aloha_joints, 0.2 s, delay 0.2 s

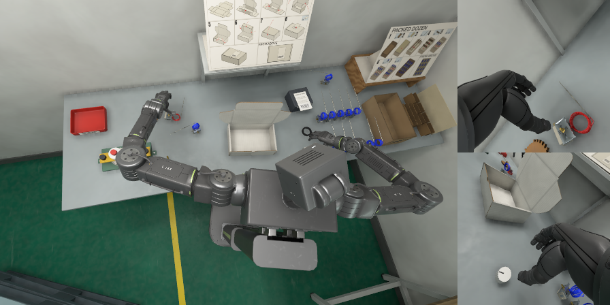R joints 41 87 -70 121 101 -27 -35, 401 -271 127, 4 13 -99, 61 78 12, 53, tips 12 6 104, 18 72 106, 3 72 105, -10 72 102, -22 73 92. L joints 55 83 -79 87 80 -20 9, 527 510 126, 15 0 -99, -99 1 -15, 58, tips 13 -4 105, 18 -75 105, 3 -75 105, -10 -76 102, -23 -77 91. Torso joints 881. Base. Camera -13 244 1133, 30 -7 -95, 8 -99 9
[0.960, 1.451, -1.376, 1.513, 1.400, -0.350, 0.151, 0.73, 0.013, -0.004, 0.105, 0.018, -0.075, 0.105, 0.003, -0.075, 0.105, -0.010, -0.076, 0.102, -0.023, -0.077, 0.091, 0.720, 1.514, -1.220, 2.106, 1.762, -0.469, -0.618, 0.65, 0.012, 0.006, 0.104, 0.018, 0.072, 0.106, 0.003, 0.072, 0.105, -0.010, 0.072, 0.102, -0.022, 0.073, 0.092, 0.881, 0.000, 0.000, 0.000]

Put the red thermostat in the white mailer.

[0.961, 1.436, -1.376, 1.497, 1.407, -0.354, 0.141, 0.73, 0.013, -0.004, 0.105, 0.018, -0.075, 0.105, 0.003, -0.075, 0.105, -0.010, -0.076, 0.102, -0.023, -0.077, 0.091, 0.724, 1.499, -1.218, 2.089, 1.765, -0.481, -0.620, 0.65, 0.012, 0.007, 0.104, 0.018, 0.072, 0.106, 0.003, 0.072, 0.105, -0.010, 0.073, 0.102, -0.023, 0.076, 0.091, 0.881, -0.001, -0.001, 0.001]
